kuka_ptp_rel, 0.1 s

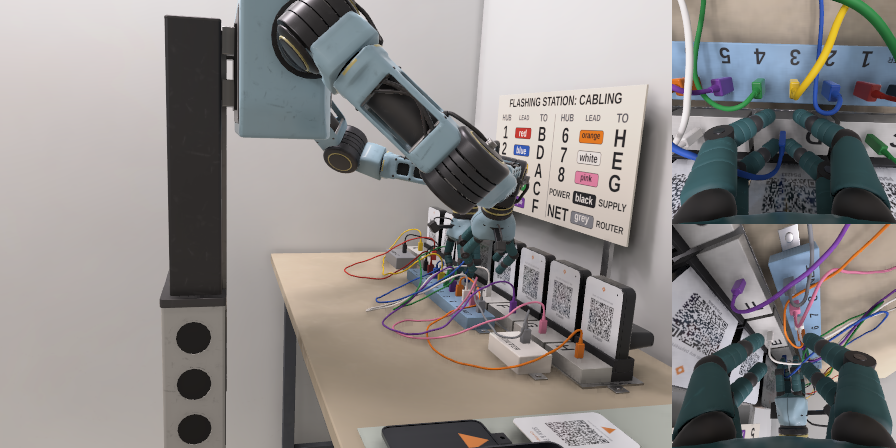R joints 43 24 -67 88 59 -61 -112, 476 22 129, 13 48 -87, -96 26 0, 39, tips 19 -28 131, 19 27 131, -19 27 131, -19 -27 131. L joints 38 26 -50 70 46 -82 -60, 507 201 56, -1 -3 -100, -1 100 -3, 17, tips 19 17 131, 19 -17 131, -19 -10 130, -19 7 130. Torso joints 841. Base. Camera -68 -1040 407, 20 96 -18, 98 -20 3

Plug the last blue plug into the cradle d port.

R: PTP_REL {A1 0.03, A2 -0.05, A3 0.01, A4 -0.11, A5 0.05, A6 -0.01, A7 -0.05}
R: GRIP(38.9)
L: PTP_REL {A1 0.09, A2 -0.10, A3 0.00, A4 -0.25, A5 0.02, A6 0.03, A7 -0.11}
L: GRIP(16.8)
